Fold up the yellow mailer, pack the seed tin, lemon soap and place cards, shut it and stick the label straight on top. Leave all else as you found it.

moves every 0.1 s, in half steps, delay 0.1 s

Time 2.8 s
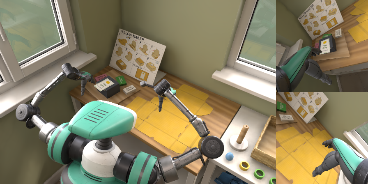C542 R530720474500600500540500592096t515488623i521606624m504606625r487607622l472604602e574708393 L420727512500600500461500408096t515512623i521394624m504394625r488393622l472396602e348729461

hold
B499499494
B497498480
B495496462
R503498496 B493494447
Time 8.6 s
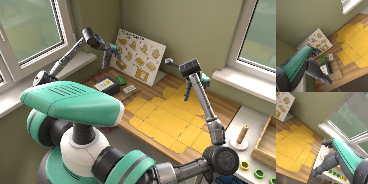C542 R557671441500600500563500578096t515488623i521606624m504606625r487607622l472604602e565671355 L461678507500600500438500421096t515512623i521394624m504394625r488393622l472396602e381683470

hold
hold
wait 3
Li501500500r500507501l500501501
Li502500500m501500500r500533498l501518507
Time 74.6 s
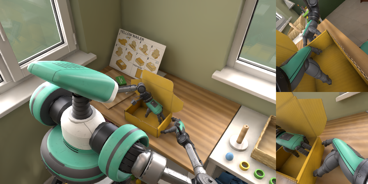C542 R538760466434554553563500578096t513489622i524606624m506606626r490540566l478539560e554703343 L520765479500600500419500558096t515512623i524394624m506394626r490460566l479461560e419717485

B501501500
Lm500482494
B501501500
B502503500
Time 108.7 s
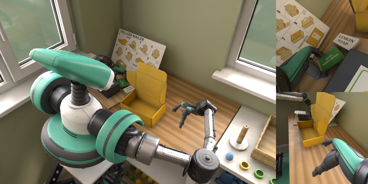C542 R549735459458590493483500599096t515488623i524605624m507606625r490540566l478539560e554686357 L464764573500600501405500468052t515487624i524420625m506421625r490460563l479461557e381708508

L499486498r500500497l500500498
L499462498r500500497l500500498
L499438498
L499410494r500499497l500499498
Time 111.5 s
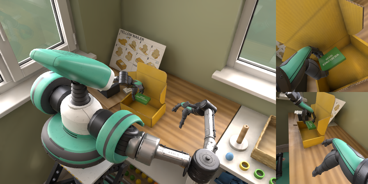C542 R549736459458590493483500599096t515488623i524605624m507606625r490540566l478539560e554686357 L495746511500600500442500419051t515487625i524420625m506421625r490458556l478458551e398717505

L498590501e485520483
L499568498e490512489
L500538500t502474495i499513498m500513497
Lt500499500i500500501m500501500
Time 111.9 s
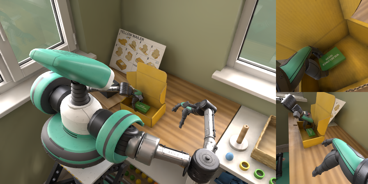C542 R549735459458590493483500599096t515488623i524605624m507606625r490540566l478539560e554686357 L495764511500600500442500419051t515487625i524420625m506421625r490458556l478458551e395721502

Lt500501500i500499500m500499500
Lt500501500i500498500m500498500
Lt500501500i500498500m500498500
Lt500501500i500497500m500498500
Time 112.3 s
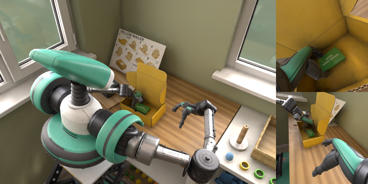C542 R549736459458590493483500599096t515488623i524605624m507606625r490540566l478539560e554686357 L495766511500600501442500419056t515490625i524418626m506419625r490458556l478458551e395722501

Lt500508499i500492500m500492500r500500503l501502502
Li500492500m500491500r500501504l500501503
Lt500504500i500495500m500494500r500502508l501502506
Li500500499l500501504
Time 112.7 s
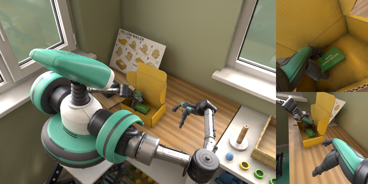C542 R549735459458590493483500599096t515488623i524605624m507606625r490540566l478539560e554686358 L495766511500600500442500419069t515496624i524411626m506412625r490458558l478459553e394722501

L500490500i500502500
L500470500t500499500r500500502l500500502
L498436501t500499500m500501500r500500502
L496402502
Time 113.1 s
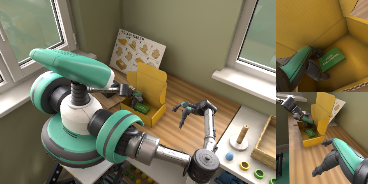C542 R549736459458590493483500599096t515488623i524605624m507606625r490540566l478539560e554686358 L495764511500600500442500419071t515496624i524411626m506410625r490460564l478461557e395722502

L483388502t500506500i500493500m500494500l501500501
L463400502499504498500t500512500i500487500m500488500e476464523
L433430508496508495500t500515499i500485499m500485500l500500501
L403460516493510495500
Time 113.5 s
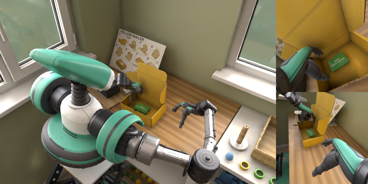C542 R549736459457590493483500599096t515488623i524605624m507606625r490540566l478539560e554686357 L492744511501600500441501419083t515502625i524404626m506405626r490460566l479461559e394716506

L385482530492512493500
L381494547491514491500
L386500563491516491500
L395500572491514491500
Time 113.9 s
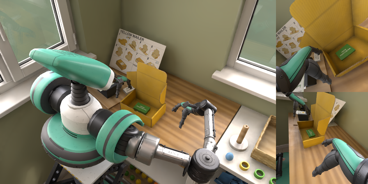C542 R549735459458590493483500599096t515488623i524605624m507606625r490540566l478539560e554686358 L471739517506600495435500424096t515512623i524396625m506395625r490460566l478461559e367705504

L424498577491514491500
L465496578491514491500
L515498575491514491500
L564498571491512491500e570568533
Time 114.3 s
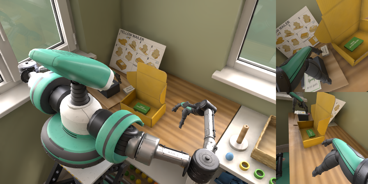C542 R549735459458590493483500599096t515488623i524605624m507606625r490540566l478539560e554686357 L455738531511599488427500432096t515512623i524396625m506395625r490460566l478461559e349687499

L594506565492512493500
L602514559492512493500
L589536545493510495500
L565564533497506495500
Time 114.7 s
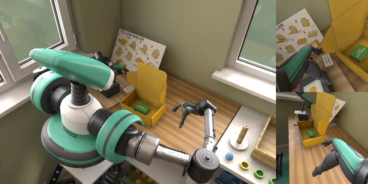C542 R549736459458590493483500599096t515488623i524605624m507606625r490540566l478539560e554686358 L471740545515597480421500439096t515512623i524396625m506395625r490460566l478461559e366702506

L536566518501504497500
L512542507
hold
hold
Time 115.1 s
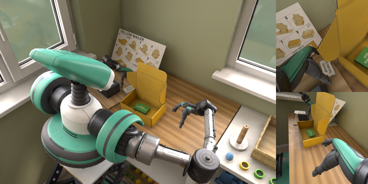C542 R549736459458590493483500599096t515488623i524605624m507606625r490540566l478539560e554686357 L480750549516596478418500442096t515512623i524396625m506395625r490460566l478461559e377709507

hold
L501536502499498498500
L504570503497498499500
L503574501
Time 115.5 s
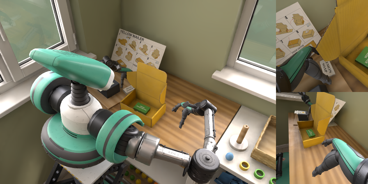C542 R549735459458590493483500599096t515488623i524605624m507606625r490540566l478539560e554686358 L480752549516596478419501442096t515512623i524396625m506395625r490460566l478461559e377710507

L501548502t500493501i500502500m500502500
L499524498t500487501i500508500m500508500
L497508499t500485501i500510500m500512500
Lt500487500i500508499m500512500
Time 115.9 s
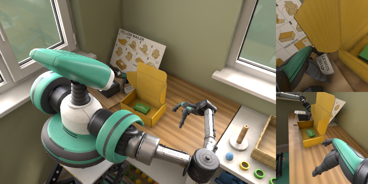C542 R549736459458590493483500599096t515488623i524605624m507606625r490540566l478539560e554686358 L481764549516596477419500442091t515505624i524401626m506398625r490460566l478461559e379713505

Lt500501500i500509499m500512500
Lt500497500i500501500m501500500
Lt501477500i499507501m500506500r500500498l501500499
Lt502456494i499513501m500512498r500500497l501500497
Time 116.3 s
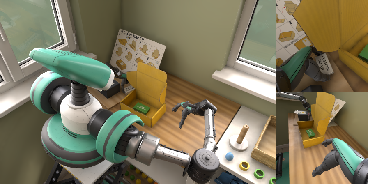C542 R549735459458590493483500599096t515488623i524605624m507606625r490540566l478539560e554686358 L481764549516596477419500442077t515502624i524409625m506409626r490460566l478461559e379713505

Lt504448488i498524499m499523496
L500494500t504451488i498526499m499525496r500500497l500500497
L500486500i498528499m499527496r500500497
L500462500l500500498
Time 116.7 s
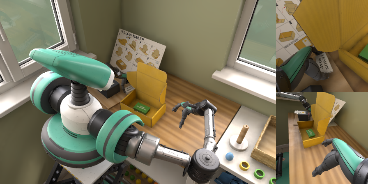C542 R549735459458590493483500599096t515488623i524605624m507606625r490540566l478539560e554686358 L481764549516596477419500441073t515494625i523406625m506406625r490460563l479460556e379713505

L499438498r500500497l501499498
L494412496
L484400490r500499497l500499498e476462514
L463412480500498500500e453458505
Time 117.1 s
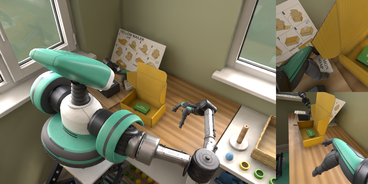C542 R549736459458590493483500599096t515488623i524605624m507606625r490540566l478539560e554686358 L480753549516596477419500441073t515494625i523406625m506406625r490460559l479460554e377710506

L439440467500494500500
L414468456498492501500r500499498l500499498
L400486446498490501500
L404496440498490501500
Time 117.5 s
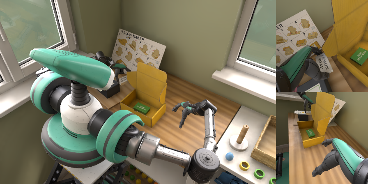C542 R549736459457590493483500599096t515488623i524605624m507606625r490540566l478539560e554686358 L469739544518596479421501438073t515494625i523406625m506406625r490459557l478459552e364701505

L422500436498490501500r499498499
L467500432498492501500
L514502429496492502500
L560502426498490501500
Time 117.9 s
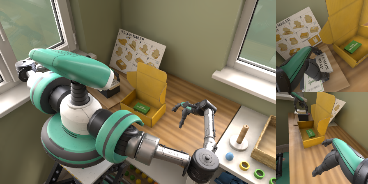C542 R549735459458590493483500599096t515488623i524605624m507606625r490540566l478539560e554686358 L454738531519596480426501433073t515494625i523406625m506406625r490457556l478458551e346683498

L585502429498490501500
L599500429500490500500e589612527
L605500433500490500500e610604524
L610502437500490500500e625594519
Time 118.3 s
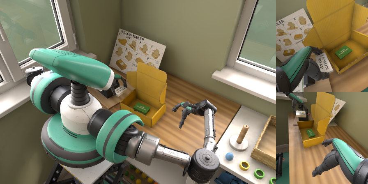C542 R549736459458590493483500599096t515488623i524605624m507606625r490540566l478539560e554686358 L470739517520596481431500427073t515494625i523406625m506406625r490457556l478458551e357700501

L613504445500490500500e634580510
L617506447500488500500e640564503
L618504449500488500500e638546495
L618504449500490500500
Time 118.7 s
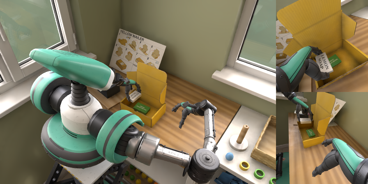C542 R549735459458590493483500599096t515488623i524605624m507606625r490540566l478539560e554686358 L493740505521596482437500422073t515494625i523406625m506406625r490457556l478458551e384717504

L609504453502490499500
L569502468
L527502487
hold
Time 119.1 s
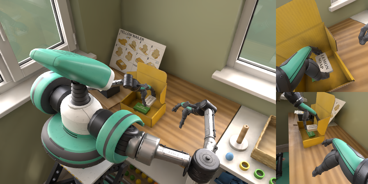C542 R550736459458590493483500599096t515488623i524605624m507606625r490540566l478539560e554686358 L514740496522596484442500418073t515494625i523406625m506406625r490457556l478458551e408721501

hold
hold
hold
L501540502t503452488i499527499m500526496
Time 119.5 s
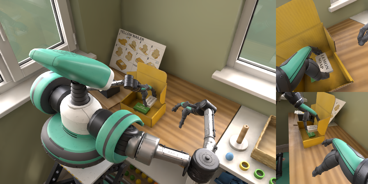C542 R549735459458590493483500599096t515488623i524605624m507606625r490540566l478539560e554686358 L514740496523596484442500418073t515494625i523406625m506406625r490457556l478458551e408722500

L501582502
L498608501e475524481
L500602500
L500580500
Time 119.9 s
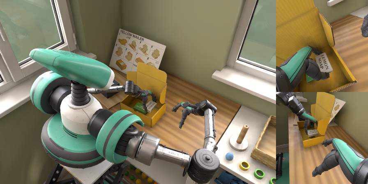C542 R549736459458590493483500599096t515488623i524605624m507606625r490540566l478539560e554686357 L514754496523596484442500419073t515494625i524406625m506406625r490457556l478458551e405725498

L499554498t502463494i499521500m500520498
L497532499498500501500t500487500i500507501m500506500
Lt499500500i500499500m500499501
L496516502t498500500i500498500m500498501
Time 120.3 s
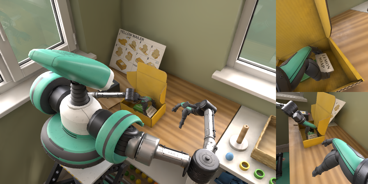C542 R549735459458590493483500599096t515488623i524605624m507606625r490540566l478539560e554686357 L514764496523596484442501419074t517496624i524406625m507407625r490457556l478458551e403727495

Lt498500500i499498500m500497500
Lt499501500i499498500m500497500
Lt499504499i500495500m499493500r500501501l500501501
Lt500512499i500492499m499486500r500501502
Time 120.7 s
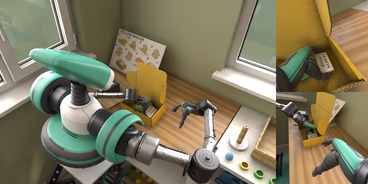C542 R549735459458590493483500599096t515488623i524605624m507606625r490540566l478539560e554686358 L514766496523596484442500419079t515498624i524403625m507405625r490457556l478458551e403728495

Lt500510500i500493499m499485500r500502506l501502505
Lt500505500m499487499r500501504l501501504
L501500502i500501500m499491498l501501506
L501484502t500498501i500502501r500502503
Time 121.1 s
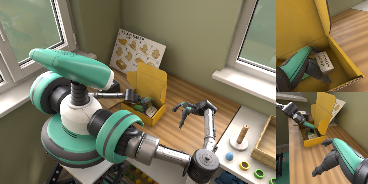C542 R549735459458590493483500599096t515488623i524605624m507606625r490540566l478539560e554686358 L514766496523596484442501419096t515509624i524394624m507393626r490459560l479460555e403728495

L501458502i500502501m499497499r500502503l500501504
L498418501m499499500r500501503l500500502
L493392504t500497500i500504501m500506501r500499503e513470527
L479392512501496502500t500496500i500509500m501514501e508468530
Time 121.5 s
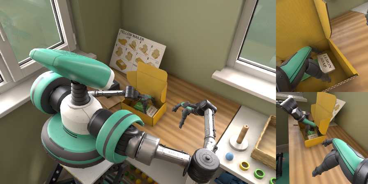C542 R549736459458590493483500599096t515488623i524605624m507606625r490540566l478539560e554686358 L514758496523596484442500419096t515507625i524397625m506388624r490461564l478461559e404726497

L462412523502488504500i500509500m501517501e495472527
L436444538503480505500t500497500m500512500
L415468553502472508500t500497500m500505500
L398488564503468510500t500496501i500501500
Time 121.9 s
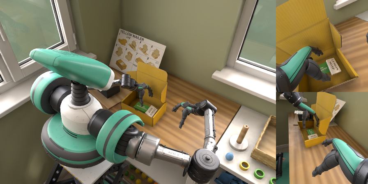C542 R549736459457590493483500599096t515488623i524605624m507606625r490540566l478539560e554686358 L507740501523596487449500414082t515503625i524407626m506404625r490460566l478461560e402721502

L390496567503466510500t501484501i500508501m500507500r500500498l500500498
L389500568503464510500t500498500i500501500m500502500r500500501l501500500e417476507
L389500570503464510500t500490500i500505500m500506500r500500499l501500499
L394500574503464510500t500508499i500495499m500497500r500500501l500500501
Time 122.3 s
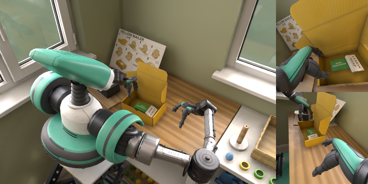C542 R549735459458590493483500599096t515488623i524605624m507606625r490540566l478539560e554686357 L485738514520598493470499405066t515492626i524412626m506410625r490460565l479461559e387718504

L399500581503464510500
L408500590501464511500
L416500597501464511500e460468504
L423500602498464510500e471470505
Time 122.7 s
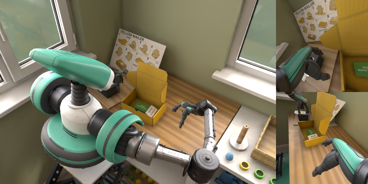C542 R549735459458590493483500599096t515488623i524605624m507606625r490540566l478539560e554686357 L465738531515599499495499400077t515499625i524407625m506407625r490460566l478461560e373712503

L425498606498464510500e480474505
L426498608498464510500e490480507
L426498608500464509500e497484508
L426500608500464509500e507488510
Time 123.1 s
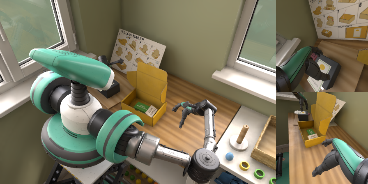C542 R549735459458590493483500599096t515488623i524605624m507606625r490540566l478539560e554686358 L449738552509600500520498402078t515500625i524407625m506407625r490460566l478461560e368706505

L427498609500464509500e514488511
L426500608500464509500e523490515
L431498601500466509500
L456500564501478506500
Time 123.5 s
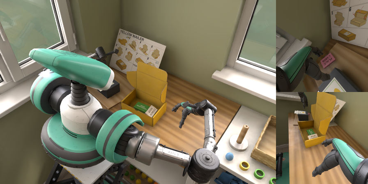C542 R549735459458590493483500599096t515488623i524605624m507606625r490540566l478539560e554686357 L434738574503600500544499410078t515500625i524407625m506407625r490460566l478461560e370704507

L484500526
Lm499492499
R495498503499500498500 Lm499489499
Lm499488498
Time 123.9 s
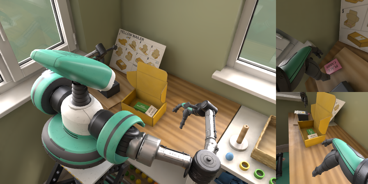C542 R550736458457590493484500599096t515488623i524605624m507606625r490540566l478539560e554686357 L430738581500600500552501415074t515500625i524407625m507415626r490460566l478461560e374704508

L489500510499498498500m499486498
L486522512m499485497
R497498504 L481562516498496496500m498483497
L475600517m498483497
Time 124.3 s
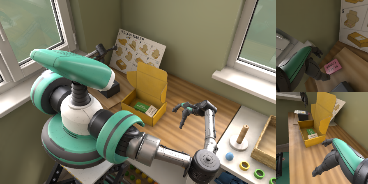C542 R550736458458590493483500599096t515488623i524605624m507606625r490540566l478539560e554686357 L430739581499600502552502414075t515500625i524407625m507413626r490460566l478461560e374704508

L471620519494496496500m497484497
L486598512m498492498
L500566500m500505501
L506532495499500498500t500496500i500506500m501510502
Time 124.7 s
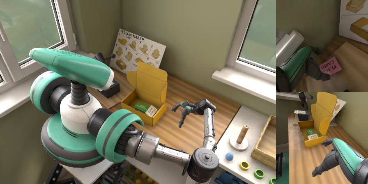C542 R549735460458591492483501599096t515488623i524605624m507606625r490540566l478539560e554686358 L425759584500600500554500416083t515500625i524407625m505396623r490460566l478461560e373710505

L504516494t501500500i500512500m501515502
Lt500501500i500512500m501514501
Li500512500m500513501
Li500512500m500512500
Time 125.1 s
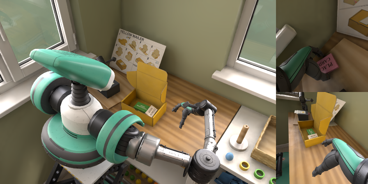C542 R549736459458590493483500599096t515488623i524605624m507606625r490540566l478539560e554686357 L426764583501600499553499416071t515500625i524417625m506411625r490460566l478461560e374711505

Li500505500m500512500
Li500505500m500511500
Lt500494501m500501500
Lt501477500i499510498m500505498r500500498l501500498
